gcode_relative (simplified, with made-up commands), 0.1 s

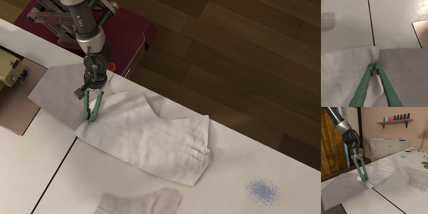R 443 -472 792, 4 -42 -91, -99 -11 1, 2. Camera 812 -775 2105, -13 32 -94, 87 48 4

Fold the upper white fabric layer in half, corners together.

G91 G1 X3.1 Y0.3 Z5.6 A0.0 B0.0 C0.0 S2.8
